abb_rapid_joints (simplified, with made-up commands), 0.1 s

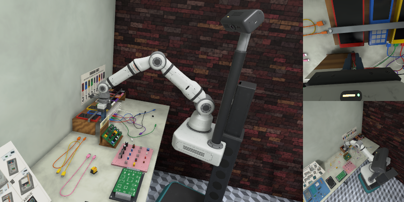R joints -25 49 80 0 52 6, 633 268 909, -1 -1 -100, 32 -95 0, 11. Torso joints 532. Base. Camera -156 1207 1549, 40 -84 -37, -87 -47 12
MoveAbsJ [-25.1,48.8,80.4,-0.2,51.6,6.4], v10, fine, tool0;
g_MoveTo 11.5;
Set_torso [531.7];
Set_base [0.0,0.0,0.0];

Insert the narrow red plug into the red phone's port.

MoveAbsJ [-25.3,49.0,80.7,0.0,51.2,6.6], v60, fine, tool0;
g_MoveTo 0.0;
Set_base [0.1,0.0,0.0];
